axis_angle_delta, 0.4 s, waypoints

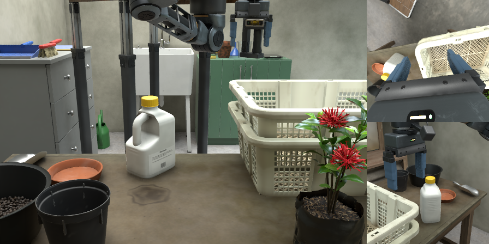R 657 -213 1068, 0 0 -100, 71 70 0, 94. Camera 1245 -1125 1142, -66 69 -30, 72 69 1

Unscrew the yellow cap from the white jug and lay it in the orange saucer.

position: -2.7 -9.9 -1.2; rotation: 0.00 0.00 -1.00 35.6; gripper: 7.0
